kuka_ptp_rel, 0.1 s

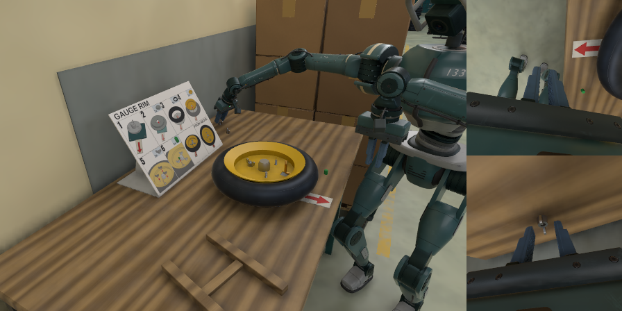R joints 95 81 -122 54 -99 52 60, 368 -791 29, 10 -46 -88, 98 21 0, 32. L joints 92 21 -79 96 -86 100 -97, 441 41 184, 0 -1 -100, 15 -99 1, 14. Torso joints 343. Base. Camera 1141 376 584, -52 -71 -48, -80 60 -2

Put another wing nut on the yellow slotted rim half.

R: PTP_REL {A1 -0.95, A2 -0.49, A3 -0.21, A4 -0.40, A5 0.57, A6 -0.82, A7 0.28}
R: GRIP(0.5)
